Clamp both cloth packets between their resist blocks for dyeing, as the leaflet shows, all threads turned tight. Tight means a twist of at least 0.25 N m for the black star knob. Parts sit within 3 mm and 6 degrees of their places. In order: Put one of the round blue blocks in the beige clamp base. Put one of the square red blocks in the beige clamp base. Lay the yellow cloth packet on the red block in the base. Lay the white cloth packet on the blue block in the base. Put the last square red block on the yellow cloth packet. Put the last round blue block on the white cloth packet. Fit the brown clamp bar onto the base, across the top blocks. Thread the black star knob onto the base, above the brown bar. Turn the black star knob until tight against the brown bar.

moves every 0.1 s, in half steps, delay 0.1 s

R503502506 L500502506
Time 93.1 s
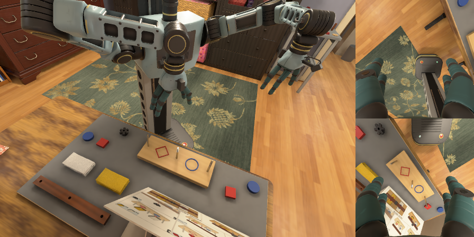C547 R503595362500600500585500553112t519434631i519566631m481566631r481434631e432531367 L607585389500600500415500447112t519566631i519434631m481434631r481566631e617544468

R503496500 L503498503
R503488500e462512500 L503490503e486474471
R501474501e462498500 L503476503e486460471
R503460503e463482498 L502462504e486444471
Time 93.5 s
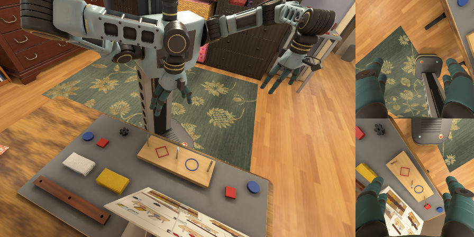C547 R503593362500600500585500553112t519434631i519566631m481566631r481434631e432530367 L607584389500600500415500447112t519566631i519434631m481434631r481566631e616543468

R503448503e465472500 L502450504e486436471
R503436503e463468501 L502438504e485430469
R503434503e462468503 L503436503e485428469
R503438503e462470500 L501440501e485430469
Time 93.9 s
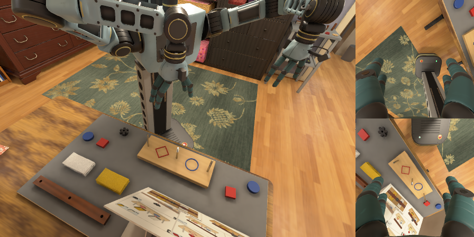C547 R503583362500600500585500553112t519434631i519566631m481566631r481434631e432521367 L607574389500600500415500447112t519566631i519434631m481434631r481566631e616534468

R501444501e462470500 L500446503e486430468
R503446500e462470500 L502448504e488432469
R503448500e462470500 L502450504e486432471
R504448501e462472500 L503450503e488432469
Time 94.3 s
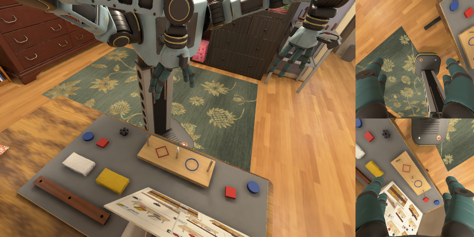C547 R503574362500600500585500553112t519434631i519566631m481566631r481434631e432512367 L607564389500600500415500447112t519566631i519434631m481434631r481566631e616525468

R503446503e460472499 L503448503e486432468
R503444503e460472499 L503448503e486430468
R503446503e460470499 L502448504e486430468
R503444503e459470500 L502446504e485428469
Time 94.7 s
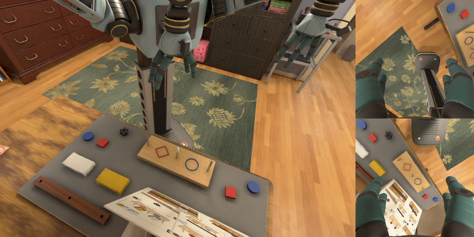C547 R503565362500600500585500553112t519434631i519566631m481566631r481434631e432503367 L607556389500600500415500447112t519566631i519434631m481434631r481566631e616516468

R504444501e459470500 L502446504e486430468
R503446500e459472500 L503448503e486430468
R503446500e459472500 L503448503e486430468
R501448501e459472500 L503450503e486430468
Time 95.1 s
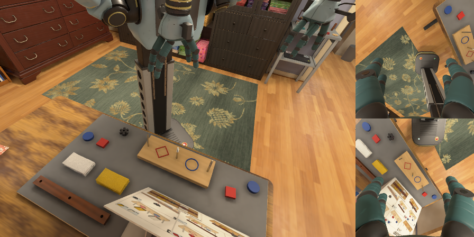C547 R503556362500600500585500553112t519434631i519566631m481566631r481434631e432493367 L607546389500600500415500447112t519566631i519434631m481434631r481566631e616506468

R503452503e458472499 L503454503e486432468
R503462503e459480497 L502466504e488440469
Re459496497 L502480504e486456468
R504490501
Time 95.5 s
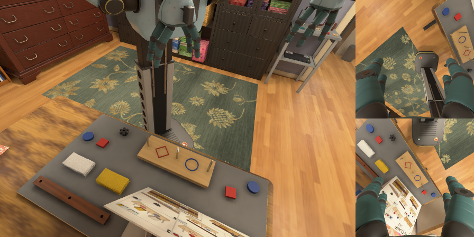C547 R503549362500600500585500553112t519434631i519566631m481566631r481434631e433485367 L607540389500600500415500447112t519566631i519434631m481434631r481566631e617499469

hold
hold
hold
hold
B502500495
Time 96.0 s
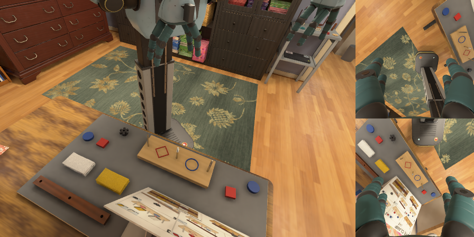C547 R503549362500600500585500553112t519434631i519566631m481566631r481434631e433485367 L607540389500600500415500447112t519566631i519434631m481434631r481566631e617498469

B508501483
B516501467
B523501452
B529501441
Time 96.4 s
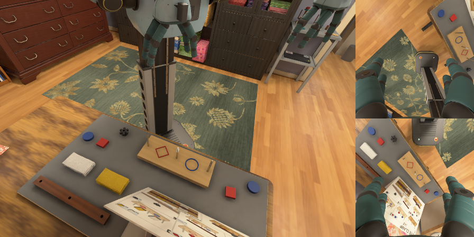C547 R498549358500600500589500546112t519434631i519566631m481566631r481434631e428485367 L604539376500600500411500455112t519566631i519434631m481434631r481566631e620498453

B533501433
B536501427
B536500425
B535500427
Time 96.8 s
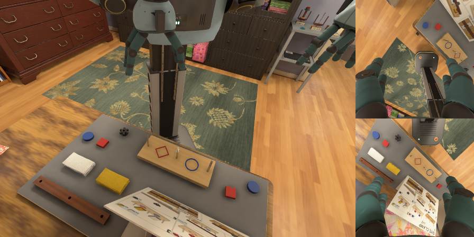C547 R485549345500600500596500526112t519434631i519566631m481566631r481434631e412487374 L593540341500600500404500474112t519566631i519434631m481434631r481566631e622497416

B531500434
B527501444
L520506502 B521501457
B514501472
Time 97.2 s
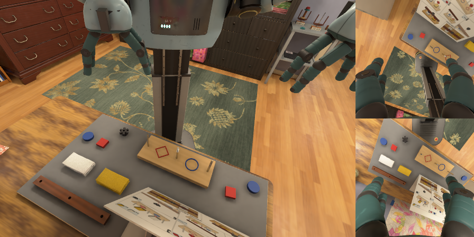C547 R469549340500600500600500510112t519434631i519566631m481566631r481434631e405487379 L574539318501600500400501490112t519566631i519434631m481434631r481566631e619497386

B506501487
hold
hold
hold
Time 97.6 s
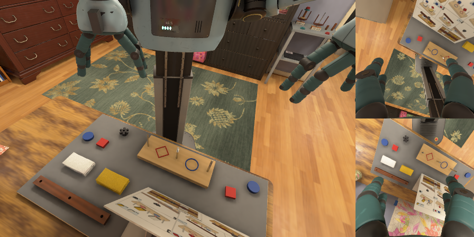C547 R468549340500600500600500507112t519434631i519566631m481566631r481434631e403487380 L572539316500600500400500493112t519566631i519434631m481434631r481566631e618497382

hold
hold
R493520499500498500500t500511500i500490500m500490500r500510500e480534492 L507524501500496500500t500489500i500511500m500511500r500489500
R479540502500496500500t500512500i500488500m500488500r500512500e467552491 L507544507500494500500t500488500i500512500m500512500r500488500
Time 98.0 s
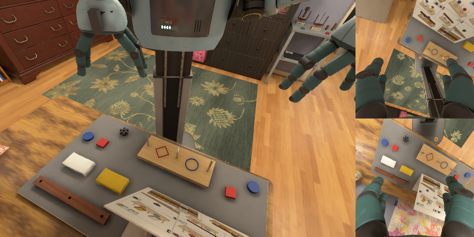C547 R468549339500600500600500508112t519436631i519564631m481564631r481436631e403487379 L573540315500600500400500492112t519564631i519435631m481435631r481565631e618497382

R462566503500494500500t500511500i500489500m500489500r500511500e456568494 L512574508500488500500t500489500i500511500m500511500r500488500
R452584499500492500500t500510499i500490499m500490499r500510499e452580499 L514596505500484500500t500489499i500511499m500511499r500489499
R445602495500490500500t500511500i500489500m500489500r500511500e449598502 L521618501500482500500t500489500i500511500m500511500r500489500
R440612494499490501500t500511500i500489500m500489500r500511500e445616509 L524630501499480501500t500488500i500511500m500511500r500489500
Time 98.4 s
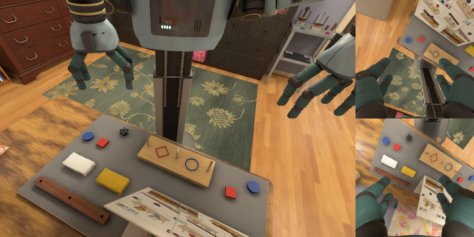C547 R460562338501600500599499512083t519451631i519550631m481550631r481450631e396498379 L574554315501600500401501484082t519548631i519450631m481450631r481550631e620502382

R438620496499488501500t500512500i500488500m500488500r500512500e450614519 L526636502499480501500t500488500i500512500m500512500r500488500
R436622504499488501500t500512500i500489500m500489500r500511500e456606530 L526636505499478501500t500488500i500511500m500511500r500488500
R438622511499488501500t500512500i500489500m500489500r500511500e467584535 L524636506500478500500t500490500i500511500m500511500r500488500
R441624519499490501500t500510500i500488500m500488500r500511500e472576539 L524636503500478500500t500495500i500505500m500505500r500495500
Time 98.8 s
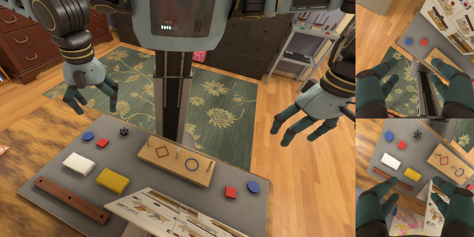C547 R449582338501600500598499519056t519466631i519538631m481538631r481462631e389516383 L578577315500600501404500472056t519534631i519463631m481463631r481537631e623509382

R446626526499490501500t500505500i500494500m500494500r500506500e476566540 L524636503500478500500t500497500i500505500m500505500r500495500
R450626533499490501500t500503500i500495500m500495500r500505500e480554539 L526636502497478500500t500497499i500504499m500504499r500496499
R455626543499490501500t500503499i500496499m500496499r500505499e489544539 L524638503497478500500t500488498i500517497m500517497r500482497
R458624551499488501500t500511498i500485497m500485497r500515497e491536533 L523638502497478500500t500495499i500507499m500507499r500493499
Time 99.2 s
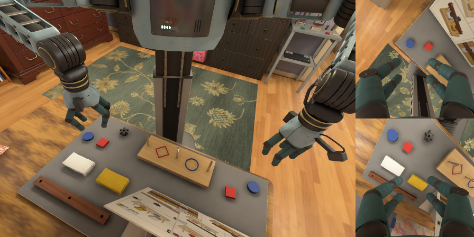C547 R440603342500600500597499524043t519471631i519530631m481530631r481469631e385525391 L582600315500600501408500460043t519529630i519469631m481469631r481530631e622517378

R464622559501488501500t500504499i500494499m500494499r500506499e494530527 L521636504499480501500t500502500i500500501m500500501r500501500
R467620562501488501500t500498500i500501500m500501500r500499500e498524517 L523636502500480500500t500506501i500494501m500494501
R468622563500490500500t500494501i500505501m500505501e503522503 L523636502497480500500
R472620562499490501500e504524493 L521634501497480500500e455580461
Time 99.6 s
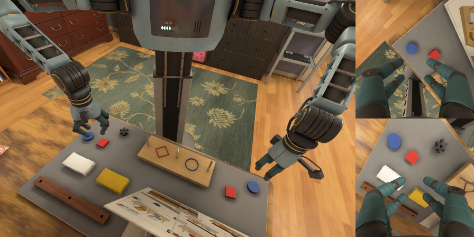C547 R434624351500600501595500531036t519474630i519526631m481526631r481474630e384530396 L585622315500600501414500450044t519530631i519470631m481470631r481529631e619526374

R478612553499490501500e508526480 L517624502497482500500e455584466
R483600544500492500500e510530474 L514608502497484500500e454578468
R491580530500494500500 L510584504
R496558519 L506560503497494500500
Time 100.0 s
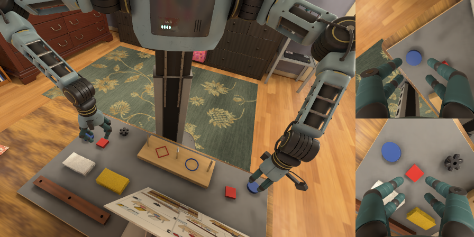C547 R430641358500600500594500535039t519472631i519527631m481527631r481472631e385534393 L587641314500600501419500442045t519531631i519469631m481469631r481530631e615537371

R500534511 L503534503
L503516503500498500500
hold
hold
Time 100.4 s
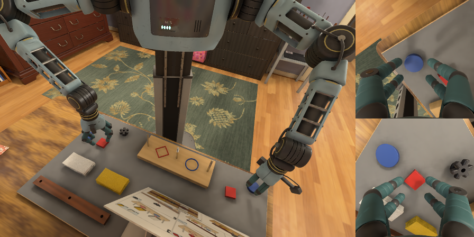C547 R430645359500600500593500536039t519472631i519527631m481527631r481472631e385536392 L587646314500600501419500441045t519531631i519469631m481469631r481530631e613540370

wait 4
R504502507 L503500506
R505502510
hold
L504502504
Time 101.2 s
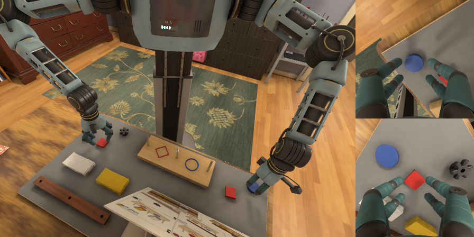C547 R430645359500600500593500536039t519472631i519527631m481527631r481472631e385536392 L587646315500600500420500441045t519531631i519469631m481469631r481530631e613540370

hold
hold
R502514504 L502512504
R502526504 L503524506
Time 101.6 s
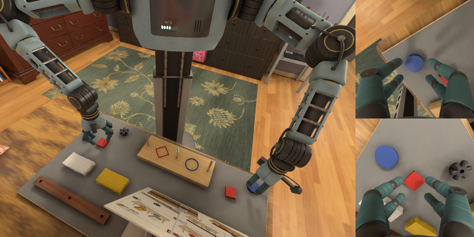C547 R430646360500600500593500536039t519472631i519527631m481527631r481472631e385536391 L588646315500600500420500441045t519531631i519469631m481469631r481530631e613540370

R502536504500498500500 L502534507
R500536503 L500536506
R502532504 L502530504
R502524504 L503522506
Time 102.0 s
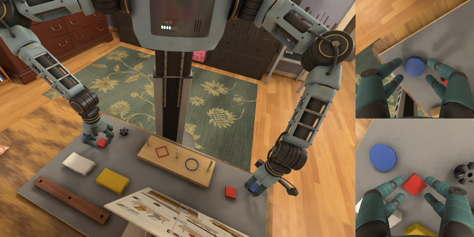C547 R429651359500600500593500537039t519472631i519527631m481527631r481472631e387539388 L588652315500600501420500441045t519531631i519469631m481469631r481530631e611544369

R503514506 L502512504
hold
hold
R503502506
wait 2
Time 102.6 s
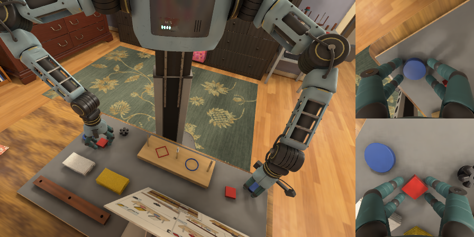C547 R430653359500600500593500537039t519472631i519527631m481527631r481472631e388540387 L587653315500600500419500441045t519531631i519469631m481469631r481530631e610545369

Rt500512500i500489500m500489500r500511500 Lt500488500i500512500m500512500r500489500
hold
Rt500512500i500488500m500488500r500511500 Lt500488500i500512500m500512500r500489500
Rt500505500i500495500m500495500r500505500 Lt500498499i500504499m500504499r500496499
Rt500499500i500501500m500501500r500504500 Lt500496498i500507497m500507497r500493498
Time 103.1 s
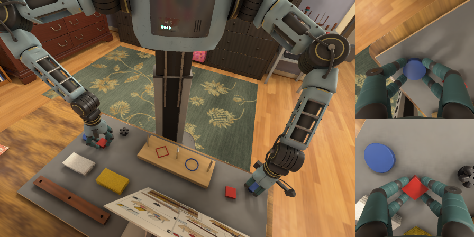C547 R430653359500600500593500537019t519483631i519518631m481518631r481481631e388540387 L587653315500600500420500441026t519521631i519478631m481478631r481522631e610545369

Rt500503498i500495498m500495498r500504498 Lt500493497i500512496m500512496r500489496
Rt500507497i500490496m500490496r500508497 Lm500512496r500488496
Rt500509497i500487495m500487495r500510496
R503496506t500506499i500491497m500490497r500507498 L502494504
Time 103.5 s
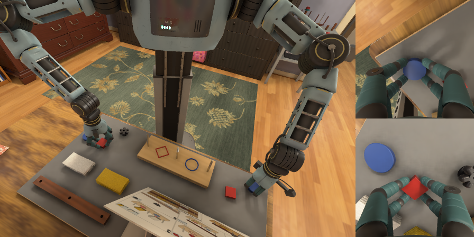C547 R430653359500600500593500537017t519484630i519517631m481517631r481483630e388540387 L587653315500600501420500441024t519520630i519479630m481479630r481521630e610545369

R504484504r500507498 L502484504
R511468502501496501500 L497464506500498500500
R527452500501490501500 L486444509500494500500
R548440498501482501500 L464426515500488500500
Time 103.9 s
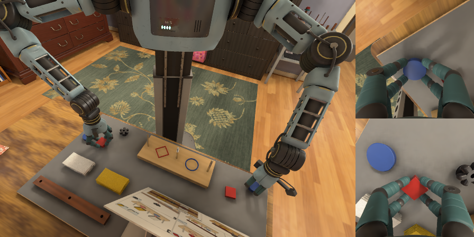C547 R430650359500600500593500537016t519484631i519516630m481516631r481483631e387538389 L587650315500600500420500440024t519520630i519479630m481479630r481521630e612542370

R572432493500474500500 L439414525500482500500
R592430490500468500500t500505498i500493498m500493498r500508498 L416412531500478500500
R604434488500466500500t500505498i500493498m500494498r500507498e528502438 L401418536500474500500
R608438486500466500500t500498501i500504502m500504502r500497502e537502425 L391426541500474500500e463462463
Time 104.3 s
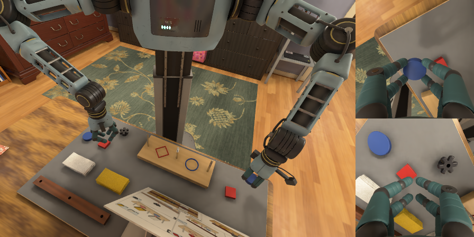C547 R442638357500600500586500550001t519490629i519508628m481508628r481491628e388538384 L576636318500600500426500432024t519520630i519479630m481479630r481521630e615533370

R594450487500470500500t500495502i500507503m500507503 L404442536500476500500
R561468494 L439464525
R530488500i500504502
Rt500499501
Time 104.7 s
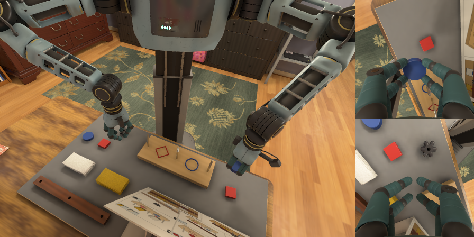C547 R455630355500600500578500563010t519487630i519513630m481513630r481488630e393538375 L562627323500600499435499424024t519520630i519479630m481479630r481521630e613528368

Rr500499501
hold
R497502503500502500500t500491500i500509500m500509500r500491500 L499496504
R485506505500506500500t500486500i500514500m500515500r500485500 L490484507500498500500
